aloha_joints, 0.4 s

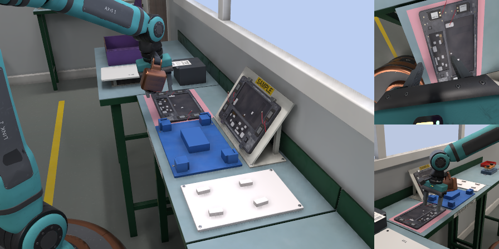R joints -27 -5 120 0 56 131, 548 244 59, 13 7 -99, 96 -26 11, 69. Camera 101 -768 525, 42 77 -48, 87 -49 -3
[-0.464, -0.085, 2.102, 0.001, 0.971, 2.289, 0.62]

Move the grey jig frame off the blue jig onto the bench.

[-0.464, -0.217, 2.177, -0.003, 0.860, 2.291, 0.62]
